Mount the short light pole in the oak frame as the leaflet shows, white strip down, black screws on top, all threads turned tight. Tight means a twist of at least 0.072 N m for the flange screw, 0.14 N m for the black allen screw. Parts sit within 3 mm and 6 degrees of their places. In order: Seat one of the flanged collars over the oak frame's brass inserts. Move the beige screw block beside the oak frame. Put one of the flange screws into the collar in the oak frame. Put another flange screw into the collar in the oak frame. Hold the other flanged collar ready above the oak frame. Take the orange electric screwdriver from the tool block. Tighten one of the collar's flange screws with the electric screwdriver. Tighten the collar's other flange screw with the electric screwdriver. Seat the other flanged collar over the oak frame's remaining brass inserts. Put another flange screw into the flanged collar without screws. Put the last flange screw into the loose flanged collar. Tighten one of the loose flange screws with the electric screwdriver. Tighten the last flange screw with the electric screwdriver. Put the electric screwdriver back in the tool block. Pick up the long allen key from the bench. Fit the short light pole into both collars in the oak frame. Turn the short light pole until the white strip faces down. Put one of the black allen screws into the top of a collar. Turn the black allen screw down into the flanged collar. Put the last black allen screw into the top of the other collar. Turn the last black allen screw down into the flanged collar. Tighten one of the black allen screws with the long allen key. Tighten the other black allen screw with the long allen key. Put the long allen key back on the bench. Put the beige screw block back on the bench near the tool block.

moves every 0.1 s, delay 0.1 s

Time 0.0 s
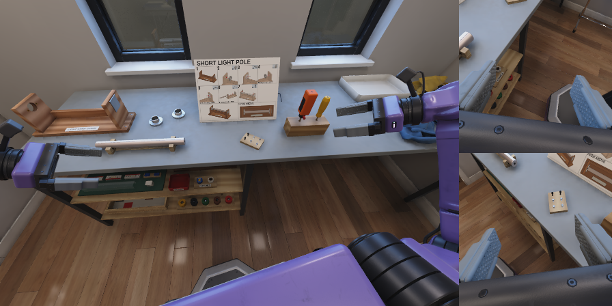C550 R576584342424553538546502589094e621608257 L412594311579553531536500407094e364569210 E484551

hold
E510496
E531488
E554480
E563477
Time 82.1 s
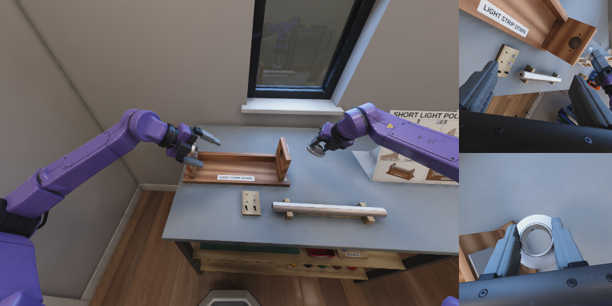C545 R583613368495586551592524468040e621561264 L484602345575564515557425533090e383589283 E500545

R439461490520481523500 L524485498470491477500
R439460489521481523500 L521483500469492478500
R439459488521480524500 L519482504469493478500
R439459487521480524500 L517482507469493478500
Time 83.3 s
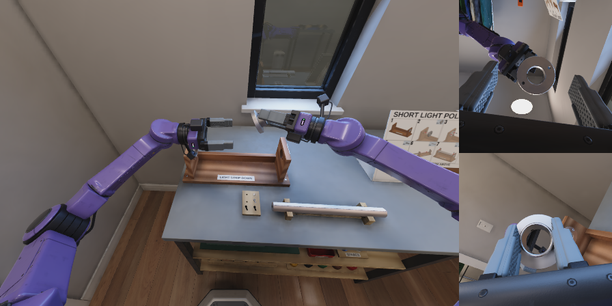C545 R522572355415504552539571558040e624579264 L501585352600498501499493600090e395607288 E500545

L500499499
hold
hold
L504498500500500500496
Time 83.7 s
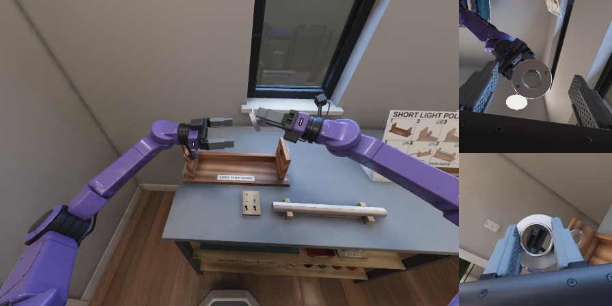C545 R520570355414501551536571560040e623580265 L501584352600497502498496600090e396607288 E500545

L509495500500500500495
L517490500
L524487500
L528485501500500499500
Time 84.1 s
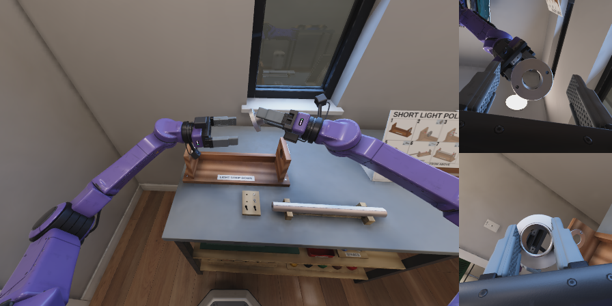C545 R520570355414501551537571560040e624580265 L505582353600496502498496600085e397607289 E500545

L528485501
L523487500
L518490500
L511494500
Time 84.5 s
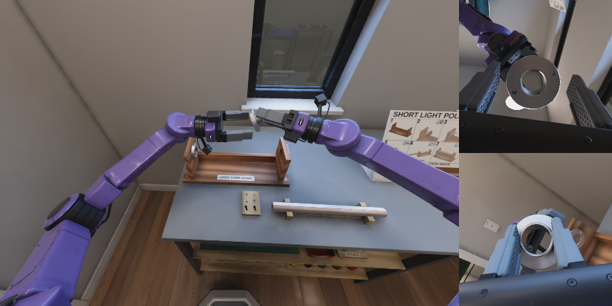C545 R520570355414501551537571560040e623580265 L515577353600496502498497600085e403604294 E500545

L506496500
L502498500
hold
hold
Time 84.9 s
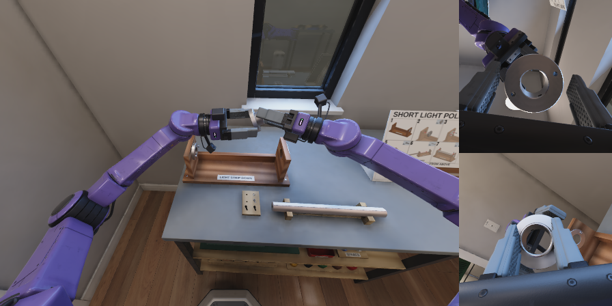C545 R520570355414501551537571560040e623580265 L518576353600496502498496600085e406603295 E500545

L500500499500500500460
L500500500500500500460
L500500500500500500460
L500500500500500500490
L500500500500500500490
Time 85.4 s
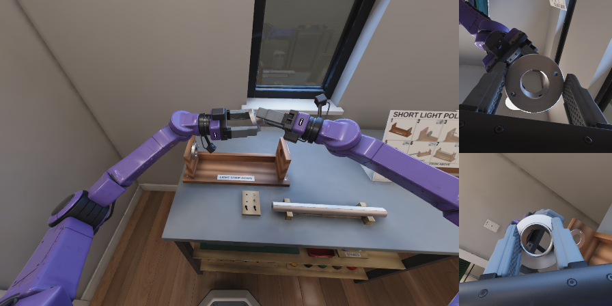C545 R520570355414501551537571560040e623580265 L518576353600496502498496600071e406603295 E500545

L500500500500500500490
hold
hold
R499499499500499501500
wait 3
R499499499501500500524
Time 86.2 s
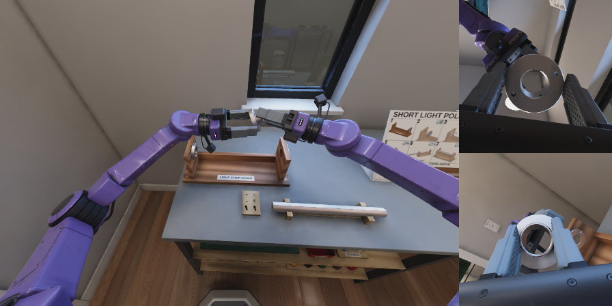C545 R520570355414500551536571560040e623581265 L518576353600496502498496600071e405603295 E500545

hold
hold
hold
R501500500
R502500499
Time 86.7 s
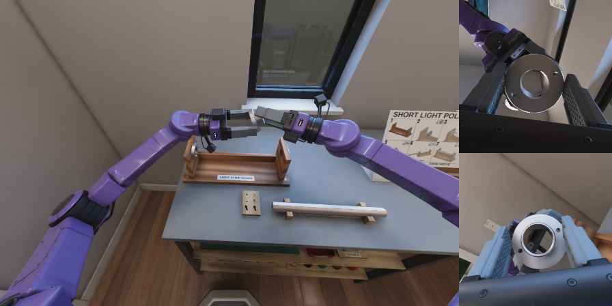C545 R520570355414500551536571561064e623581265 L518576353600496502498497600071e406603295 E500545

R505500497
R512499492
R521500486499499499500 L499500499
R524504478500497496500 L497500499501499501500
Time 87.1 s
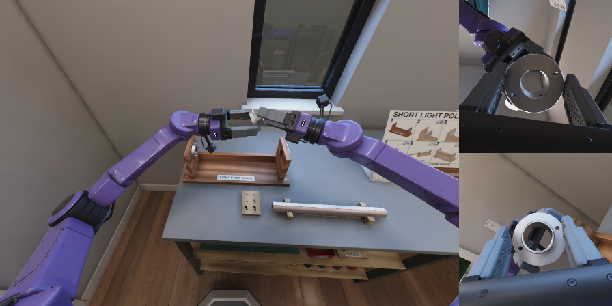C545 R522570354414500551536571561064e624581263 L518576353600496502498497600071e406603295 E500545

R519510473500494491500 L493502499503499502500
R504520472500491484500 L482505499506499505500
R492529475499489478500 L469510498510498508500
R488537481498490473500 L454514498514497512500
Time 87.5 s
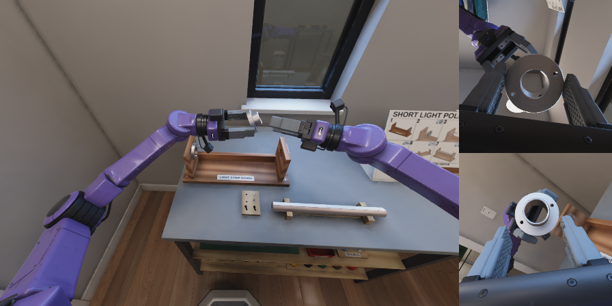C545 R529574345412509546539567563064e628580254 L515577353600499503497493600071e403603295 E500545

R491540487498493470500e496495513 L445517498517496514500
R500539495498498469500 L441517498518497516500
R509536503499503469500 L440518498519497516500
R518531511500509470500 L440518498519496516500
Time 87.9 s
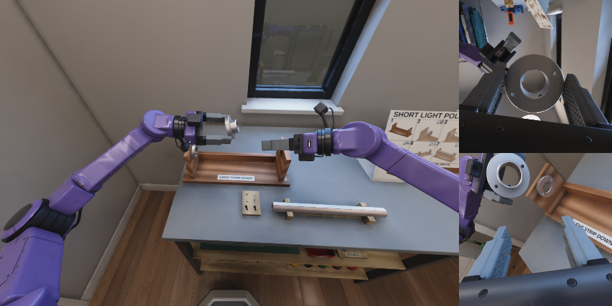C545 R526588339417542536555552566064e627578257 L496583352599514509495472596071e389599286 E500545

R523525517501514471500 L441518498518496516500
R528515522503519474500 L448515498516497514500
R531507524506522477500 L458512499513498511500
R532499525507524481500 L474508500509499507500
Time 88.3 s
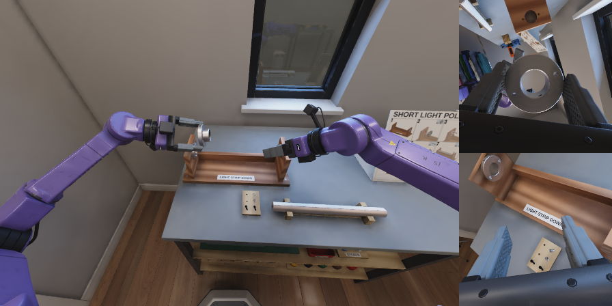C545 R534598345444568547579526555064e625573262 L474589352593530519498450586071e377593274 E500545

R530494524508523484500 L487504500505499504500e493491491
R524492519507519489500 L495501500e497492497
R516493513506513493500 Le499496499
R509496506504507496500
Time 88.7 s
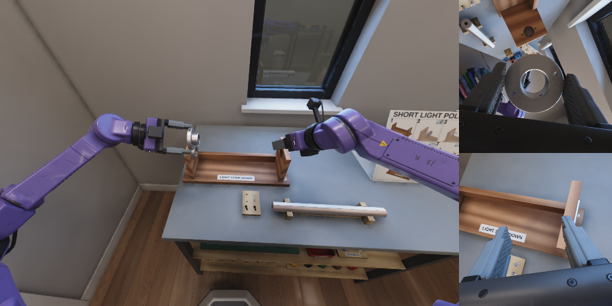C545 R545597353476572565595504531064e623569265 L467592352591534523501442582071e373591270 E500545

hold
hold
hold
B499500498
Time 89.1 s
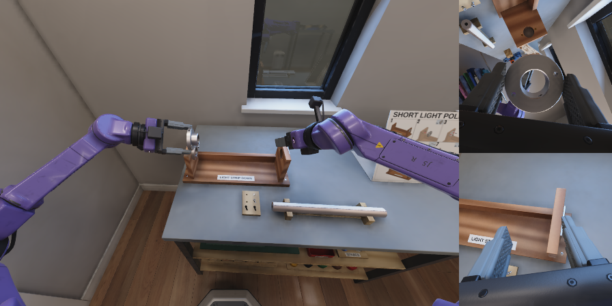C545 R547596355482570569597500525064e622568265 L467592352591534523501442582071e373591270 E500545

B496500493
B492500485
B487500476
L502498498 B482501468
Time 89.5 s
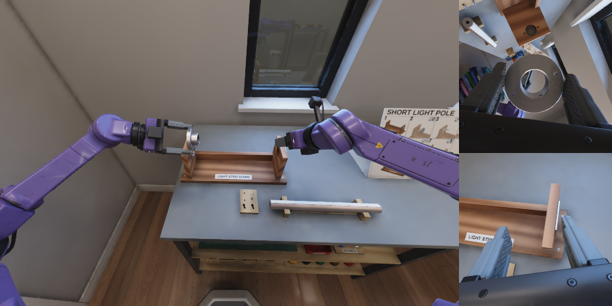C545 R547596355483570569597500525064e622568267 L467592352591534523501442582071e373591269 E500545

R501499498 B478501461
L502499499 B474501455
R501499499 B471501449
B467502441
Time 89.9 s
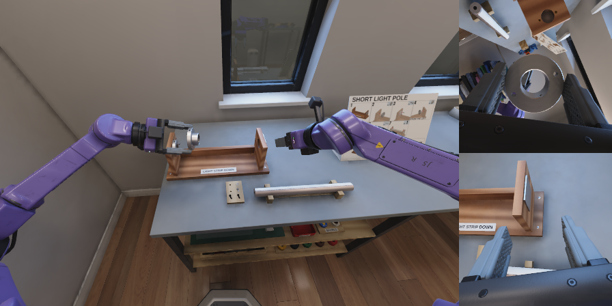C545 R547596355482570569597500525064e621568269 L467592352591534523501442582071e372591269 E500545

B464502435
R501499498500501500500 B461503431
R501499498 B459503427
L500499499 B457503423
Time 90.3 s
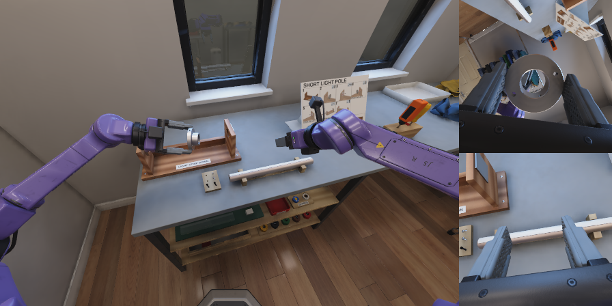C545 R547596355483570569597500524064e620568271 L467592352591534523501442582071e372591268 E500545

B455503421
B453504418
B453504415
B453504416
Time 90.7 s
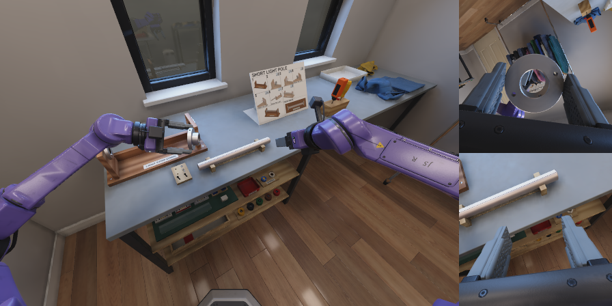C545 R547596354483570569597500524064e620568271 L467592352591534523501442582071e372591268 E500545

B453504417
L499500500 B453504417
B454504418
B455504421
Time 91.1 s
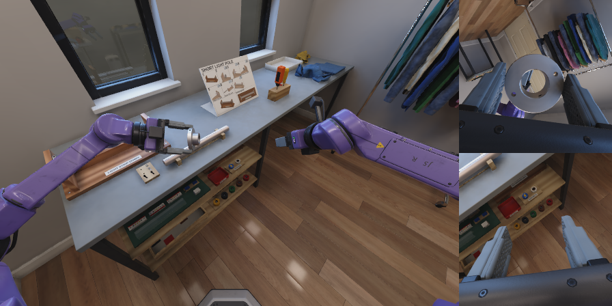C545 R547596355483570569597500524064e621568271 L467592352591534523501442582071e372591268 E500545

B457504425
B459503429
B462503434
L498500500 B464503438
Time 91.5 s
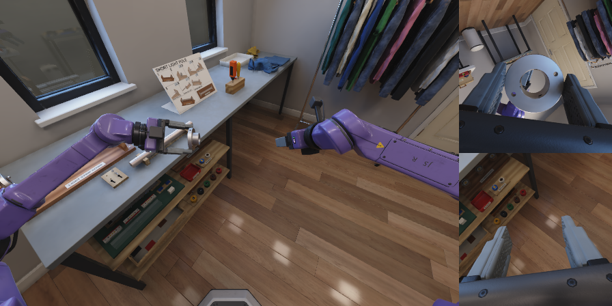C545 R547596355483570569597500524064e621568270 L467592352591535523501442582071e372591269 E500545

B468502443
R499500500 B471502451
L498500500 B475502457
B479502463
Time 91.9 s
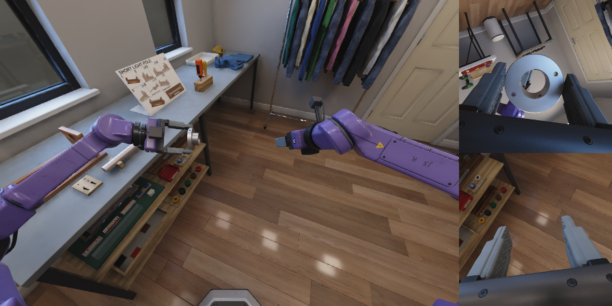C545 R547596355483570569597500524064e621568269 L467592352591534523501442582071e372591269 E500545

R499500501 B484501472
L499500501 B488501480
B493501486
R498500501500499500500 L498500501
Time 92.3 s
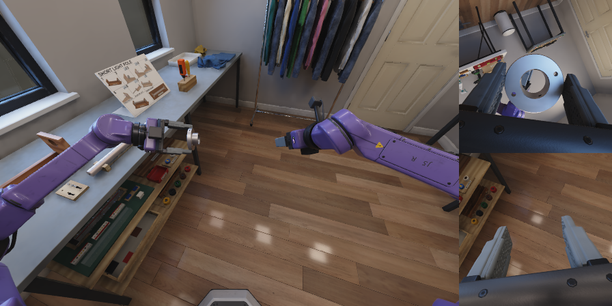C545 R547596355483570569597500524064e622568267 L467592352591534523501442582071e373591270 E500545

B503501496
B511501497
R500501501 B520501496
B529501494
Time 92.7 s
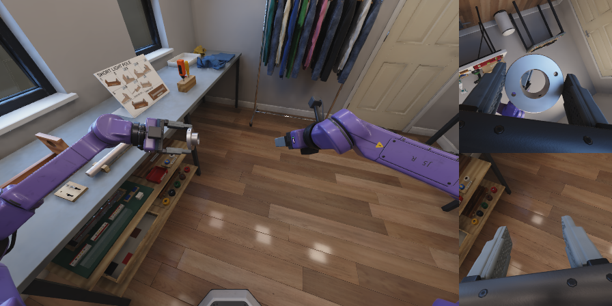C544 R547596355482570569597500525064e622568265 L467591352591534523501442582071e373591270 E500545

B537500491
B545500491
B551500492
B557499493
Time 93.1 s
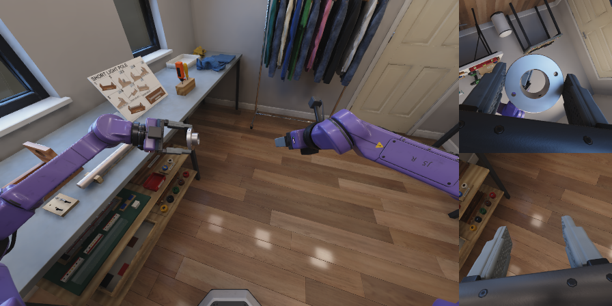C545 R547596355482570569597500525064e622568263 L467592352591534523501442582071e373591267 E500545

B562499493
B566499495
B569499496
B571499496
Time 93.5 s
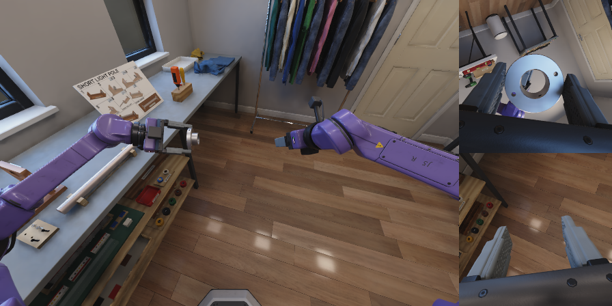C545 R547596355482570569597500525064e622568262 L467592352591534523501442582071e373591266 E500545

B572499497
B571499498
B570498498
B568498499
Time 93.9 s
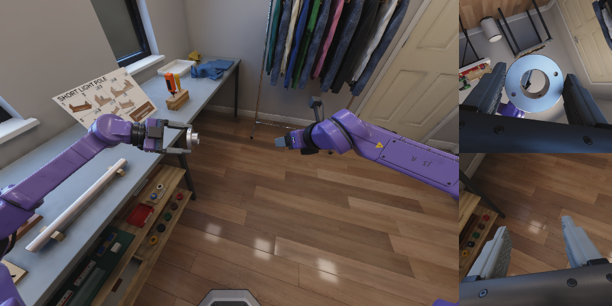C545 R547596355482570569597500525064e622568261 L467592352591534523501442582071e373591265 E500545

B564499501
B559499503
B554499502
B547499501
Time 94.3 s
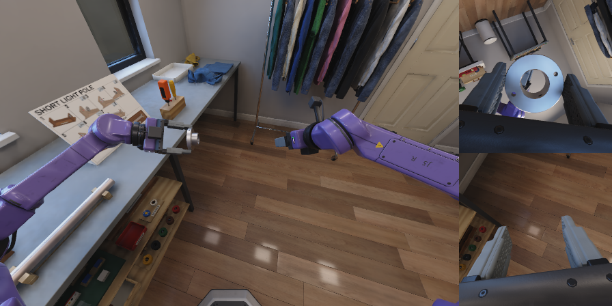C545 R547596355482570569597500525064e622568262 L467592352591534523501442582071e373591266 E500545

B540499502
B532499502
B524499502
B515499502
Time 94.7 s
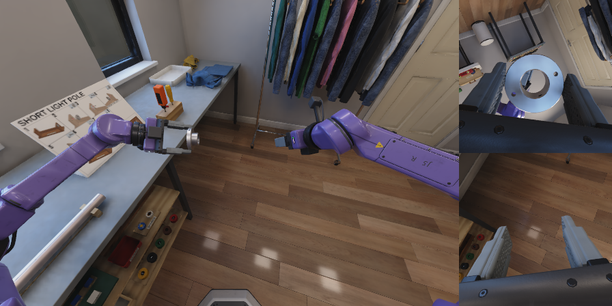C545 R547596354482570569597500525064e622568263 L467592352591534523501443582071e373591268 E500545

B508499503
B507499507
B515499517
B527500532
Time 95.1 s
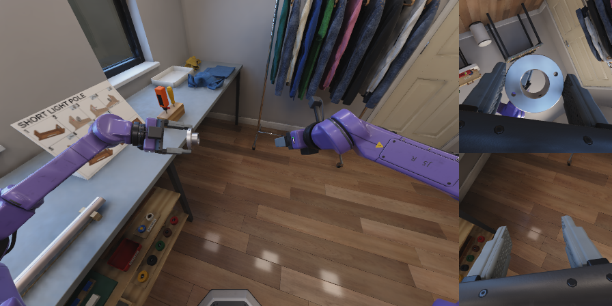C544 R547596355482570569597500525064e622568265 L467591352591534523501442582071e373591270 E500545

R499502505499500500500 L499502504 B539501548
R497503506 L497503505 B549502561
B557503569
B562504576
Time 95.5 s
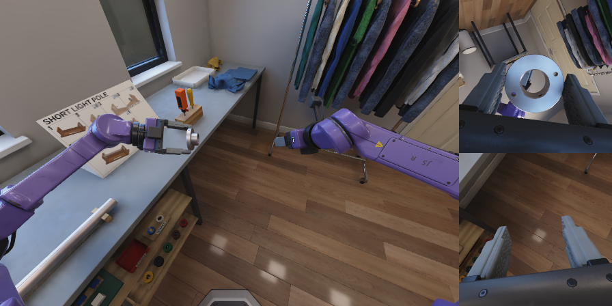C545 R546596355482570569597500525064e623568259 L466592352591535523501442582071e374591269 E500545

R499500500 B565505579
L499500500 B565505580
R498500501 L498500500 B564505577
B560505572
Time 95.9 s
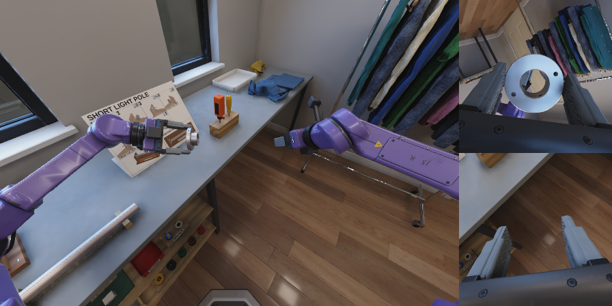C545 R546596355482571569597500525064e623568258 L466592352591535523501442582071e374591269 E500545

B554504564
B546503553
R501498497 L501498497 B536503541
R502498496 L502498497 B524502528
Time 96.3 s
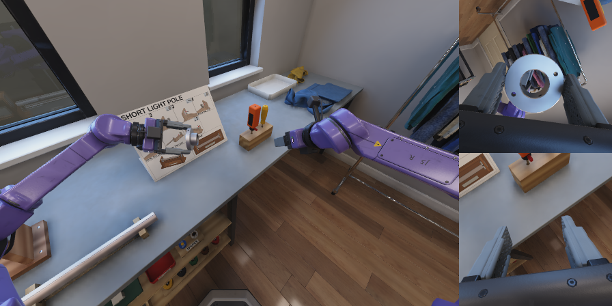C545 R546596355482571568597500525064e623568261 L466592351591534523501443582071e374591268 E500545

R502498496 L502498497 B512502512
L503497497
R503498496 L503497497
hold
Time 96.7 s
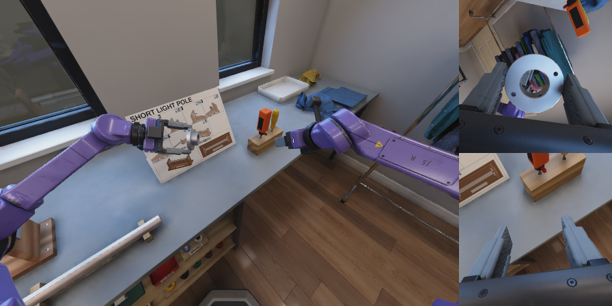C545 R547596355482571569597500525064e622568266 L467592352591534523501442582071e373591269 E500545

hold
hold
hold
hold
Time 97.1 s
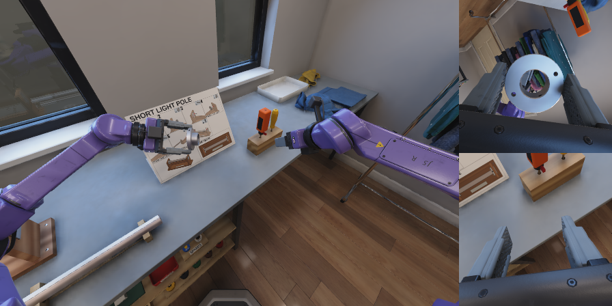C545 R547596355482571569597500525064e622568265 L467592352591534523501442582071e373591269 E500545

R497502502499496501507 B500500500
R492505507499492502508
R485510514498484503500
R479512520498478505500
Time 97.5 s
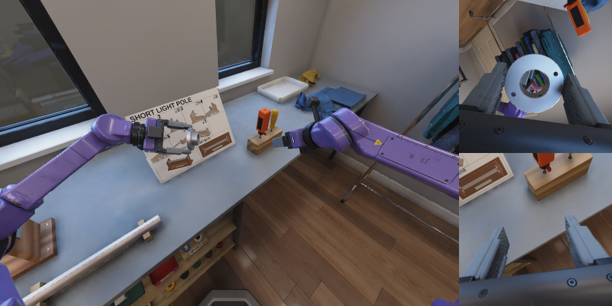C545 R545597356477571567595502532072e622568266 L467592352591534523501442582071e373591270 E500545

R476511528500474508500
R476508535505475512500
R482504543511478514500 L500500500
R489501549515483515500
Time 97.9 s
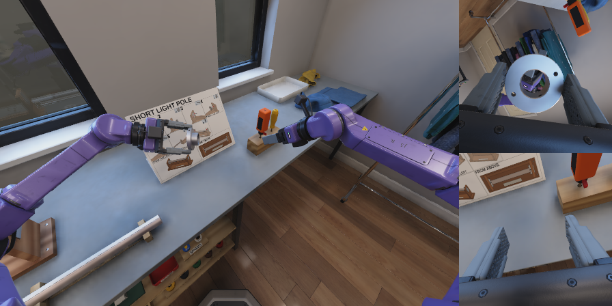C545 R536601367450566556580510560072e619572272 L467592352591534523501442582071e373591270 E500545

R500498554519491515500
R509498556521497513500
R518501554520503511500
R523502549518507508500
